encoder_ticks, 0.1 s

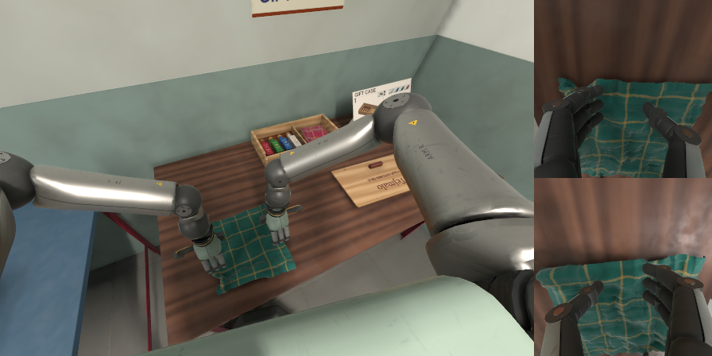R joints 91 23 -124 107 -57 -7 -19, 432 -110 848, -2 1 -100, -98 -18 2, 56, tips 0 -38 145, 23 36 146, 0 36 147, -23 36 146. L joints 89 25 -123 115 -59 -14 7, 387 115 848, -2 -1 -100, 98 19 -2, 56, tips 0 38 145, 23 -36 146, 0 -36 147, -23 -36 147. Torso joints 812. Base. Head -12 50. Camera 131 -16 1534, 63 -13 -77, -21 -98 0
3081,2309,637,3265,1403,1964,1828,56,0,-38,145,23,36,146,0,36,147,-23,36,146,3059,2335,649,3356,1375,1894,2126,56,0,38,145,23,-36,146,0,-36,147,-23,-36,147,812,0,0,2048,1911,2616

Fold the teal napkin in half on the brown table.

3083,2300,621,3261,1418,1964,1831,56,0,-38,144,23,36,146,0,36,147,-23,36,146,3058,2329,639,3347,1386,1897,2122,56,0,38,144,23,-36,146,0,-36,147,-23,-37,146,812,0,0,2048,1911,2616
